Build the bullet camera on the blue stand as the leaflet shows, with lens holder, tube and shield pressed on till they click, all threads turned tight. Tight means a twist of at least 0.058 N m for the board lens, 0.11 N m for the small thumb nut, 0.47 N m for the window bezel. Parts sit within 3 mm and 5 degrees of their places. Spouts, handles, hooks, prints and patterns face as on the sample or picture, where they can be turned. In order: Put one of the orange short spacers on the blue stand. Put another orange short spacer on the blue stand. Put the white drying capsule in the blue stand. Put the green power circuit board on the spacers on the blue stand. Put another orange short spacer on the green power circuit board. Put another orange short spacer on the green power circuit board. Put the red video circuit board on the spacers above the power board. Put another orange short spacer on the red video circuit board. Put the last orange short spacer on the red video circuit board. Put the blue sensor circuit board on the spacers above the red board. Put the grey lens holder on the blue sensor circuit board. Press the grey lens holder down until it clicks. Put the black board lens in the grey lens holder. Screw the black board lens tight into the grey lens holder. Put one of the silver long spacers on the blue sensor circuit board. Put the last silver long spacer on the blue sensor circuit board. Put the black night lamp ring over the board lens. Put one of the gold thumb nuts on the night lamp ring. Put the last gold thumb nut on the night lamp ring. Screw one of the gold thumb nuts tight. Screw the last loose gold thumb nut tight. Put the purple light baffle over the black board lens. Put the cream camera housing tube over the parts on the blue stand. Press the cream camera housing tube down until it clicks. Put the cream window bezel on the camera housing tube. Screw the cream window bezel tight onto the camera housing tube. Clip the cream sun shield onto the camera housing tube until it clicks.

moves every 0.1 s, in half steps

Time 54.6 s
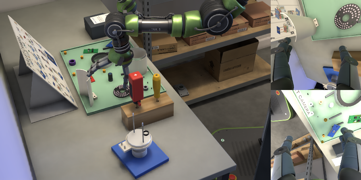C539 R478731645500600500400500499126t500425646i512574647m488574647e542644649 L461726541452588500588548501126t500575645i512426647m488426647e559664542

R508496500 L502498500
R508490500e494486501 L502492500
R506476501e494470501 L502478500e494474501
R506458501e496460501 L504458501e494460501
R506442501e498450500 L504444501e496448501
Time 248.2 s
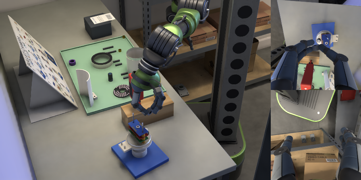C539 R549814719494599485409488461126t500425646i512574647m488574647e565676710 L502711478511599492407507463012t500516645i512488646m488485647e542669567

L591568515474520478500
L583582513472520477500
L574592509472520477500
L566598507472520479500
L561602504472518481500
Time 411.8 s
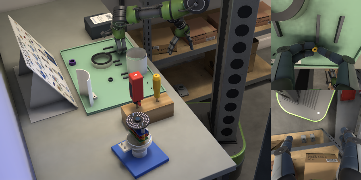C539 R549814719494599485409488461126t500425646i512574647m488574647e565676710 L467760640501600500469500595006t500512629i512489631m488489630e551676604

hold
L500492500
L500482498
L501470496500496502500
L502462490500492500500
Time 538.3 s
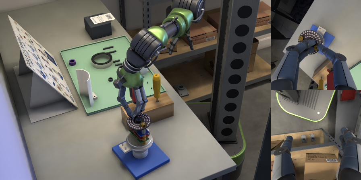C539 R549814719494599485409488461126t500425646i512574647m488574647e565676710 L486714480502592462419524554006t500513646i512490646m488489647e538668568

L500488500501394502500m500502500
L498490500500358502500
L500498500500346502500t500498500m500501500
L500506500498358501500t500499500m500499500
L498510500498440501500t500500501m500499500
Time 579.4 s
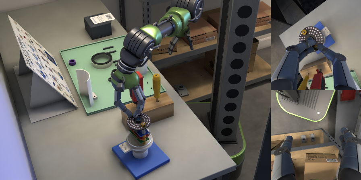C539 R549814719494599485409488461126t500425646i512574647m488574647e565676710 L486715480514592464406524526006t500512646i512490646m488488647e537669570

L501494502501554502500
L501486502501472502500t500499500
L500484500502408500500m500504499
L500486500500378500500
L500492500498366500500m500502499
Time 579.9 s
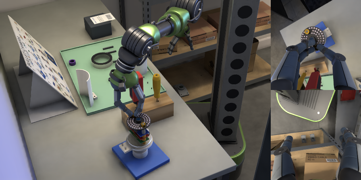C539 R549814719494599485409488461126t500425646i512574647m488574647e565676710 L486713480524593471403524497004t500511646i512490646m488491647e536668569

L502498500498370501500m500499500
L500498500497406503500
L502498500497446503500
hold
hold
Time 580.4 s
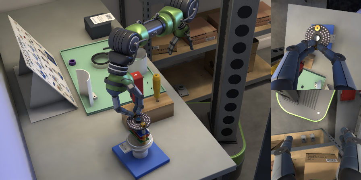C539 R549814719494599485409488461126t500425646i512574647m488574647e565676710 L486713480534593485417522449004t500511646i512490646m488490647e532666567

hold
hold
L501504502
L501510502
L501516502
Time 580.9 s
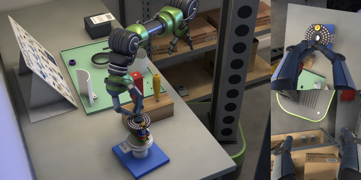C539 R549814719494599485409488461126t500425646i512574647m488574647e565676710 L486714480534593485417522449004t500511646i512490646m488490647e532666568

L503518503
L503516503t500501500
hold
Lm500503499
Lm500504498
L505510503502500499500m500505498
Lt500501501m500506498
Lm500507498
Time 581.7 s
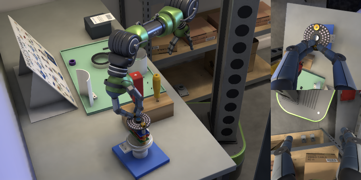C539 R549814719494599485409488461126t500425646i512574647m488574647e565676710 L486715479534593484417522449005t500511645i512490646m488487647e531666567

hold
L505510503500510498500t500501502m500508498
L505510505500524498500
L505510505500530500500m500509497
L505510505502524500500t500502501
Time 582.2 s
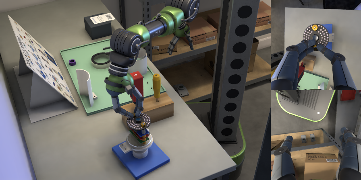C539 R549814719494599485409488461126t500425646i512574647m488574647e565676710 L486715480532592480412522458005t500511646i512490646m488488647e532667568

Lm500509497
Lm500509497
Lm500509497
Lm500510497
L503512503502504499500m500510496
L503512503502518499500
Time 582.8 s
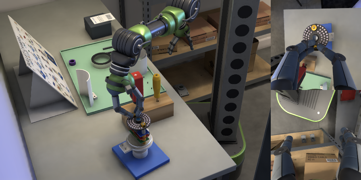C539 R549814719494599485409488461126t500425646i512574647m488574647e565676710 L486715480531593479410522462005t500511646i512490646m488489647e533667569

L503512503502530499500m500510496
L503512505500528498500m500510496
hold
Lm500510496
L503512503502504500500
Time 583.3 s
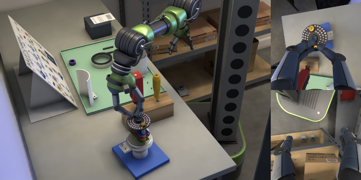C539 R549814719494599485409488461126t500425646i512574647m488574647e565676710 L486715480529592475406522474005t500512646i512490646m488489647e534668569

Lm500511496
hold
hold
L503512503502516499500
L503512503502530499500t500500501
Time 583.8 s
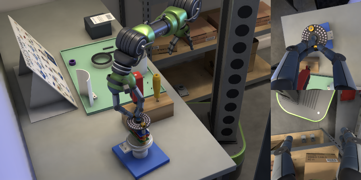C539 R549814719494599485409488461126t500425646i512574647m488574647e565676710 L486715480528593474405522477005t500512646i512490646m488489647e535668570

L503512503502530499500
Lm500511495
L501512502t500499500
hold
Lm500511496
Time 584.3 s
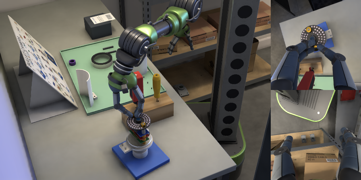C539 R549814719494599485409488461126t500425646i512574647m488574647e565676710 L486715480525593471403522489005t500511646i512490646m488489646e535668570

hold
L503508503
L503502503
L503496503t500499499
L501490502m500511496
L501488502
Lt500497499
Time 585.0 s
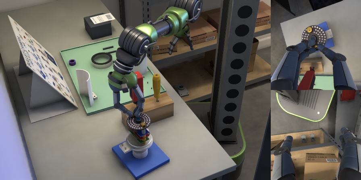C539 R549814719494599485409488461126t500425646i512574647m488574647e565676710 L486714480525593472403523489003t500512645i512490646m488494645e536668570

Lm500506497
hold
Lm500504498
Lt500501500
L500496502500498500500t500505500i500496500m500499498
L500498502500480500500m500495500
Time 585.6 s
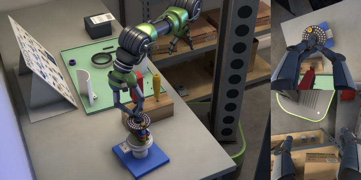C539 R549814719494599485409488461126t500425646i512574647m488574647e565676710 L486713480525593472403523489001t500511645i512489646m488496644e535668570

L501498502500460500500i500496500m500491501
L502498500500440500500m500492502
L502496500498430500500m500494502
L502496500498430500500
L500496500498438501500
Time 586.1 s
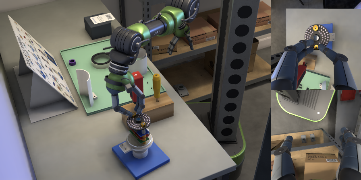C539 R549814719494599485409488461126t500425646i512574647m488574647e565676710 L486713480534592483414523455012t500515645i512486646m488486646e532667568

L500496500498458501500
hold
L503498503500492500500
hold
hold
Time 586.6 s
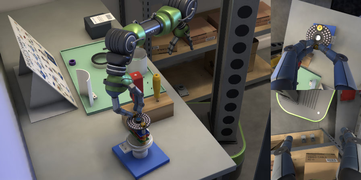C539 R549814719494599485409488461126t500425646i512574647m488574647e565676710 L486713480536593489424523439012t500515645i512486646m488486646e530665566

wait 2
Lt500492497i500507498m500506498
Lt500498500i500503500m500503500
Lt500493497i500506498m500506498
Lt500484492i500513494m500513494
Lt500500501i500501500m500501500
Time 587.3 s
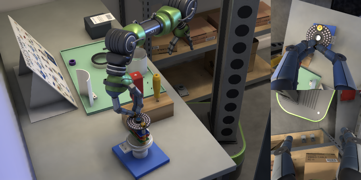C539 R549814719494599485409488461126t500425646i512574647m488574647e565676710 L486713480536593489424523439000t500506642i512493644m488493644e530665566

Lt500494498i500506498m500506498
Lt500508505i500495504m500495504
Lt500502501i500499501m500499501
Lt500506503i500496502m500496502
Lt500504502
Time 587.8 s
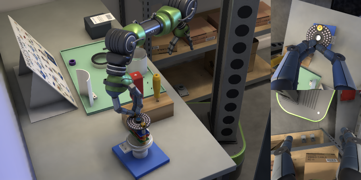C539 R549814719494599485409488461126t500425646i512574647m488574647e565676710 L486713480536593489424523439000t500509644i512492646m488492646e530665566

hold
hold
L501502502
L503506503
L504510501
L504512501
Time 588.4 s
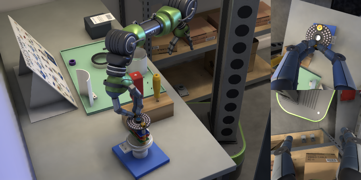C539 R549814719494599485409488461126t500425646i512574647m488574647e565676710 L486714480536593489424523439003t500511646i512491646m488491646e530665566

L504512501
L503514503
L506514501m500500501
hold
Lt500499500
L506510501m500502500
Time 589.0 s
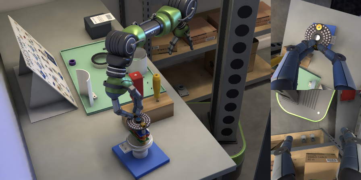C539 R549814719494599485409488461126t500425646i512574647m488574647e565676710 L486715480536593489424522439005t500511645i512491646m488488647e530665566

Lm500503500
hold
L506510501500508500500m500504499
L505510503500520500500m500505499
L505510503500524500500
L506510501502520499500
Lm500506498
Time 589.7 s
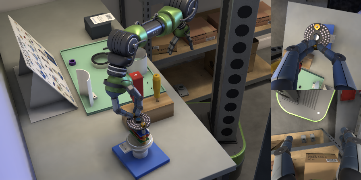C539 R549814719494599485409488461126t500425646i512574647m488574647e565676710 L486715480534593485418522447005t500511645i512491646m488488647e531666567

hold
Lm500507498
L506510501500500500500
Lm500507498
hold
L506510499500502500500m500508498
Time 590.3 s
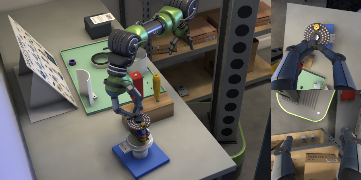C539 R549814719494599485409488461126t500425646i512574647m488574647e565676710 L486715480534593484417522449005t500511645i512491646m488488647e531666567

L506510501500514500500
L506510501500524498500
L506510501500524498500m500509497
L506510499
hold
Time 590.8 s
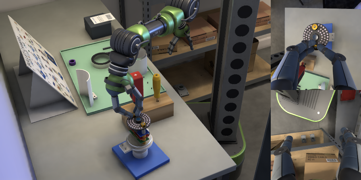C539 R549814719494599485409488461126t500425646i512574647m488574647e565676710 L486715480533592480412522458005t500511645i512491646m488489647e532667568

L504510499502502500500
Lm500509497
hold
hold
L504510499500514500500
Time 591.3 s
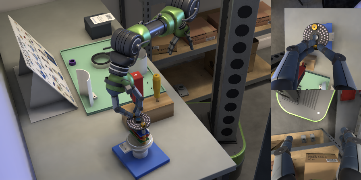C539 R549814719494599485409488461126t500425646i512574647m488574647e565676710 L486715480532593481411522459005t500512646i512491646m488489647e533667568

L504510499500526500500t500499500
L504510499500526500500
Lt500498500m500510497
hold
hold
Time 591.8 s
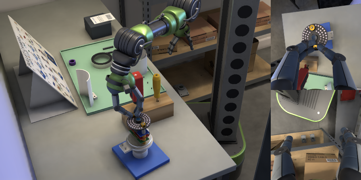C539 R549814719494599485409488461126t500425646i512574647m488574647e565676710 L486715480529593476407522470005t500512646i512491646m488489647e534668569

Lt500498500
hold
L504508499
L504502499
L504496499m500511496
L504490499
L504488499t500497499
hold
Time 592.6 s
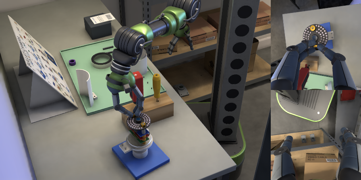C539 R549814719494599485409488461126t500425646i512574647m488574647e565676710 L486714480530593477407523471003t500512646i512491646m488493646e534668569

L502494500500500500500t500497498m500507497
Lm500506498
Lt500500499m500504498
Lt500502501m500502499
L497496503t500502501m500501499
L488484509m500500499
